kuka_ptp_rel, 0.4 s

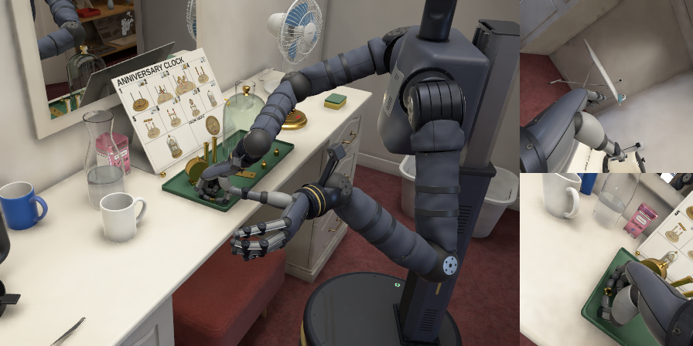R joints 66 -3 -92 73 29 -80 100, 565 117 0, 4 12 -99, 97 -24 1, 7, tips 17 31 106, 18 63 108, 6 43 74, -10 40 66, -22 39 59. L joints -10 24 33 130 -20 -52 138, 447 562 290, 97 20 12, 19 -98 10, 96, tips 15 12 123, 21 -106 124, 4 -106 125, -13 -107 122, -28 -104 102. Torso joints 638. Camera 373 1229 762, 5 -86 -51, -99 -9 5

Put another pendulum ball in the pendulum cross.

R: GRIP(3.9)
R: SET_thumb({thumb_x 0.9, thumb_y -0.5, thumb_z -0.7})
R: SET_index({index_x 1.2, index_y -1.5, index_z -1.6})
R: SET_middle({middle_x 0.1, middle_y -0.1, middle_z -2.7})
R: SET_ring({ring_x 0.0, ring_y 0.0, ring_z -2.6})
R: SET_little({little_x 0.8, little_y 0.0, little_z -2.1})
L: PTP_REL {A1 -0.07, A2 -0.01, A3 0.08, A4 0.07, A5 0.05, A6 0.01, A7 0.01}
